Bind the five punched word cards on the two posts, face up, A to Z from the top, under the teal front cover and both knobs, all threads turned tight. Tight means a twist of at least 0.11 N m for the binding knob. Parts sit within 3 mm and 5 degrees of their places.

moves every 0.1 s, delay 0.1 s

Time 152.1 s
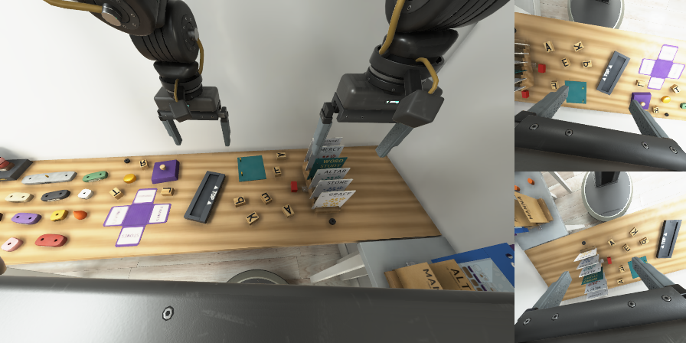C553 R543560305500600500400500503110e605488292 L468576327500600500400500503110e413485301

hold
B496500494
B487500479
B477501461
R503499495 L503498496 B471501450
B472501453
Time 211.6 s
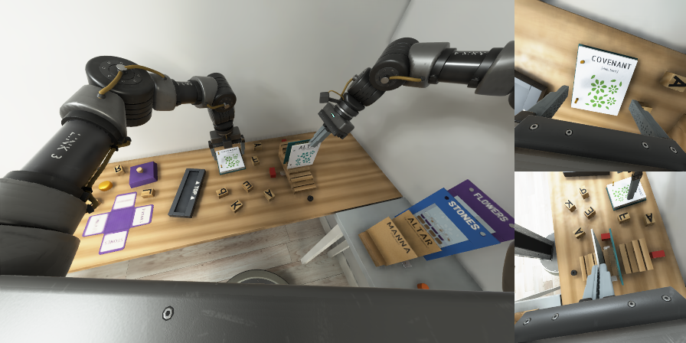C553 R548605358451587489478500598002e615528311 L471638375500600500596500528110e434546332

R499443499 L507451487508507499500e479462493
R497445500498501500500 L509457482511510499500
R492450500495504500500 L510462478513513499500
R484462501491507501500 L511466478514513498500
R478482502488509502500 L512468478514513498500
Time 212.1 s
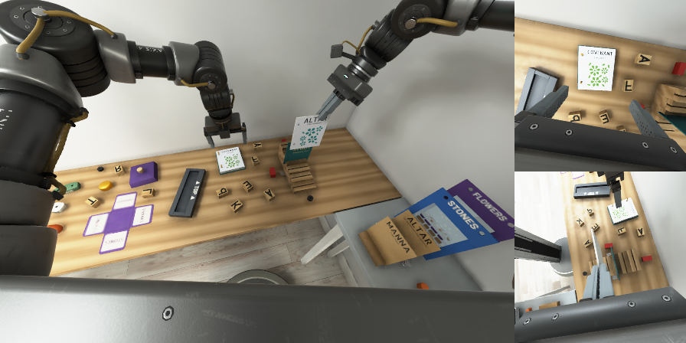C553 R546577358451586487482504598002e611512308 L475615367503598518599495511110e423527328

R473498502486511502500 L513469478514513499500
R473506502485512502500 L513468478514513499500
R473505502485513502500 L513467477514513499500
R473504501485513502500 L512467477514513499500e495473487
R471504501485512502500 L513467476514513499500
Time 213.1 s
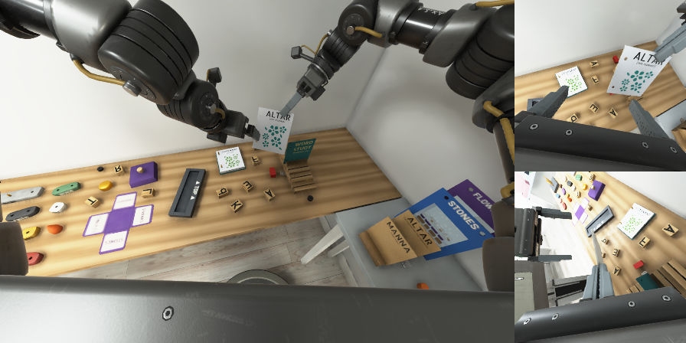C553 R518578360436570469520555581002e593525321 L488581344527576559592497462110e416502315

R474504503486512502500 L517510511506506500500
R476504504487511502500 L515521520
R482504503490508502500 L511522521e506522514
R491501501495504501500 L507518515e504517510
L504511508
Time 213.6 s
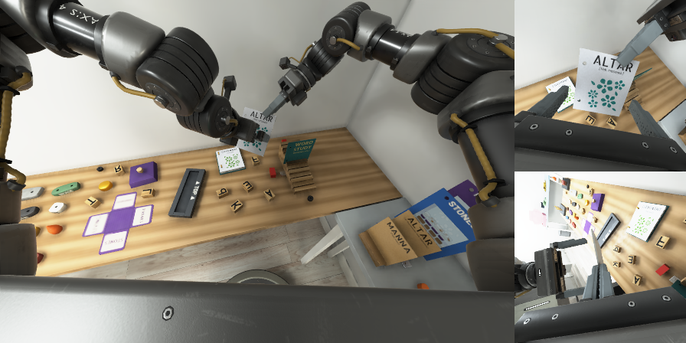C553 R506580361428560466531572562002e587534324 L495587350531572562589500455110e421508320

L503505503
hold
hold
hold
L500500500
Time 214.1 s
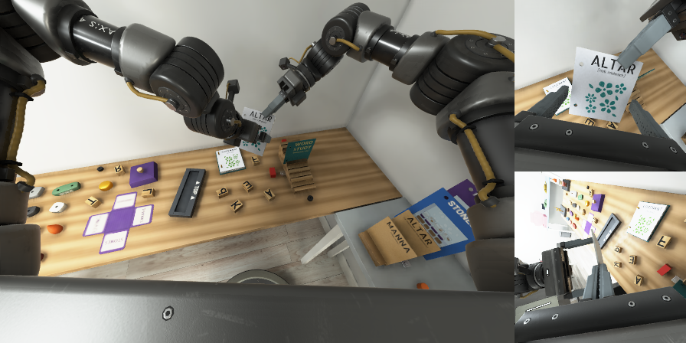C553 R506580361428560467531572562002e587535325 L496589352531572562589500455110e422511322

hold
hold
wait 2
L501502500500500499500
L501503501
L501504502
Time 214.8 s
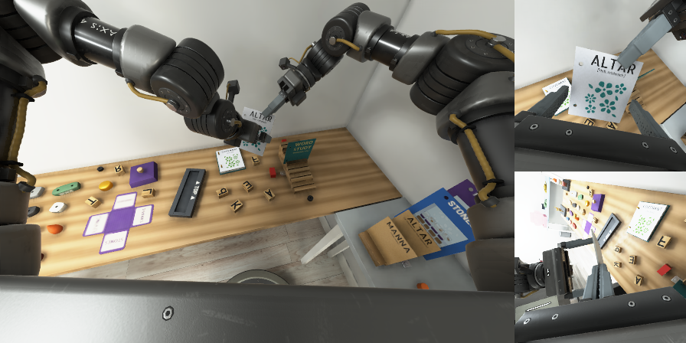C553 R506580362428560467531572562002e587535325 L497590352532572562589499455110e422512322

L501504503
L502504503
L502503503
hold
L500500500
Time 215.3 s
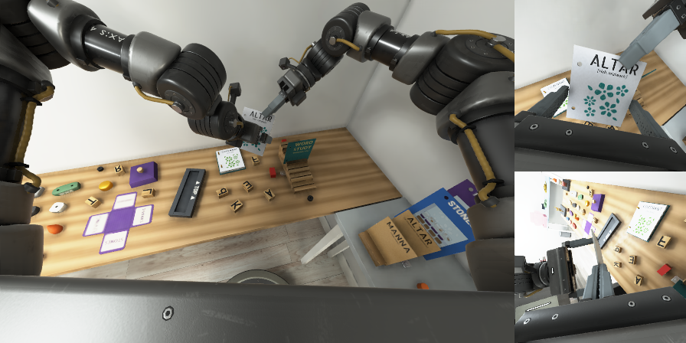C553 R506580361428560467531572562002e587535325 L497592354532572562589499455110e422514323

hold
hold
L500500500500500500492
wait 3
R500500500500500500518
hold
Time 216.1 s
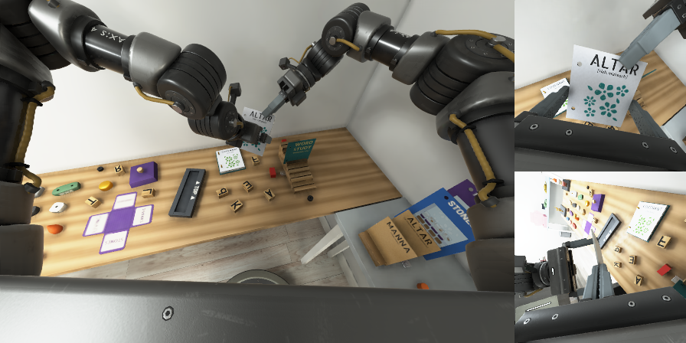C553 R506580362428560467531572562002e587535325 L497592354532572562589499455107e422514323

hold
hold
R500499500 L499500499
R508492503 L496507495499499500500
R519485508501500500500 L490516492497497500500
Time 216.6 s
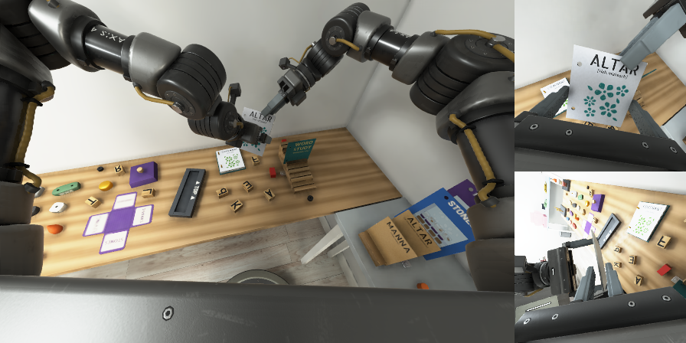C553 R507580362428560466531572562020e587535325 L497592354532572562589499455107e422514323

R527487510505497500500 L486522498493493501500
R529495508509492499500 L485521508489490501500
R527504504512489498500 L485520514486488501500
R523509502514489498500 L484519516486488501500
R520512501514489498500 L484519516486488501500
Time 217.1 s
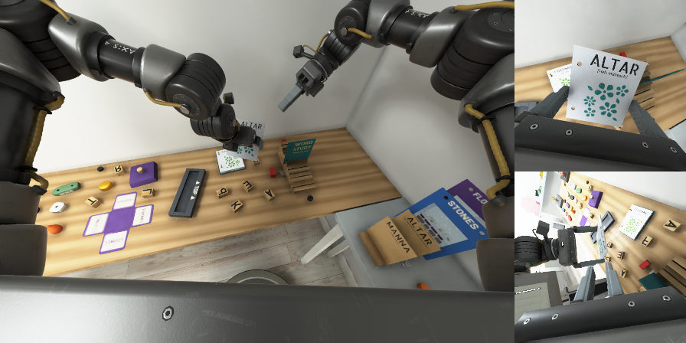C553 R520577365432566467525562574020e587526322 L490603356522582553595494470107e420519325

R520513500514489498500 L484519516487487502500
R520513500514489498500 L485519515487488502500e503508503
R519513501515488498500 L485518515487488501500
R519513501515488498500 L485518515487488501500
R519512501514489498500 L484518515486487501500
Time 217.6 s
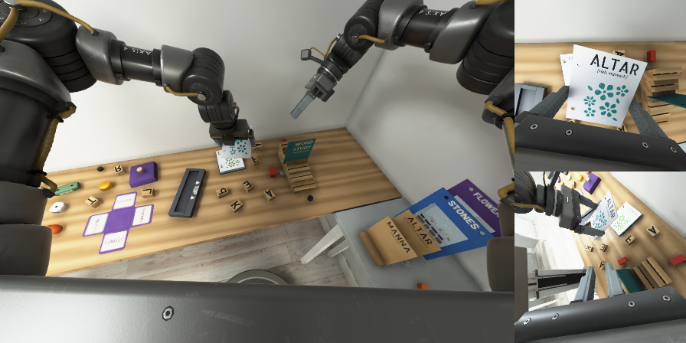C553 R530584366441576473509540591020e593522320 L482612364510593535599492494107e420525327

R519512501514489498500 L485518515486487502500
R520512501514489498500 L486518515487488502500
R520512501514489498500 L486518514487488502500
R520513501514489498500 L485518514487488501500
R518517502514489498500 L487524513489489501500
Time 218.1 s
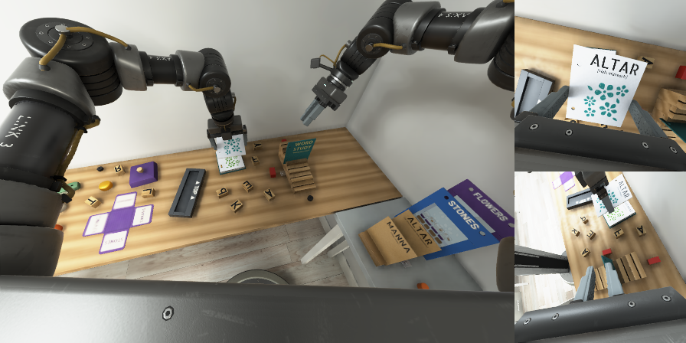C553 R540590366448583482491515598020e599519316 L474622372502599511598496518107e425532330

R517521502513490498500 L490533510491491501500
R512527501509493499500 L495538506495495501500
R506530500 L498537503
R501522500 L499529501
R499509500 L500520500
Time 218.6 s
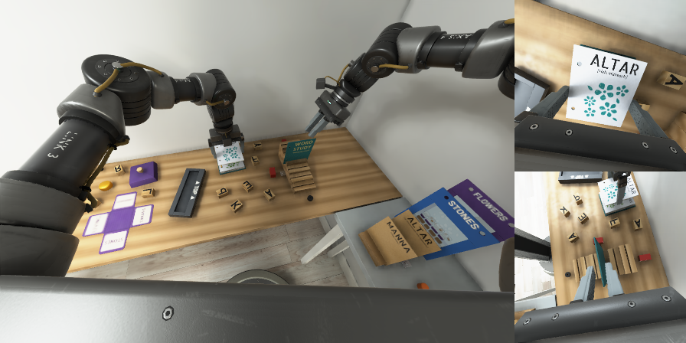C553 R546603367451587489478500598020e605522315 L470639376500600500596500528107e433545332

L500509499500500500500
L500503499
R500500499
hold
hold
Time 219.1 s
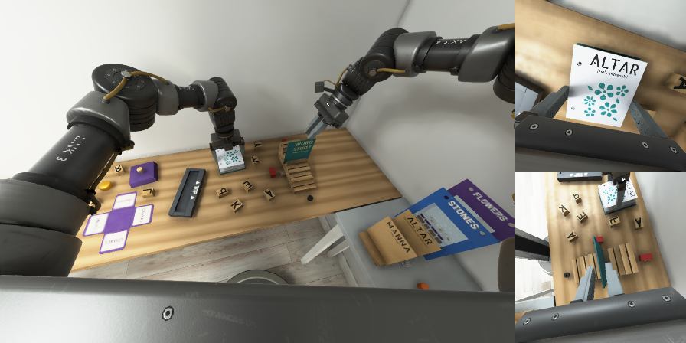C553 R546604367451587489479500598020e606524315 L471643376500600500596500528107e434549332

hold
R500502498 L500500500
R501504498 L500501500500499499500
R501506498 L500503499
R501506499 L500504500
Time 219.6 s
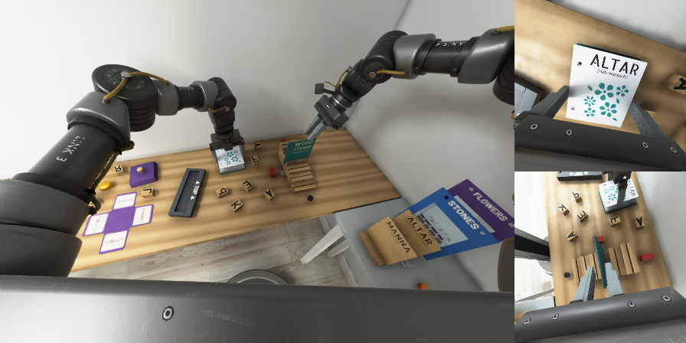C553 R546605367451587489479500598020e606524315 L471643376501600500596499529107e434550332

R501505499 L500504500
R501505499 L500503501
R500506499 L500502500
R500506500 L500502498
R500506500 L499503498
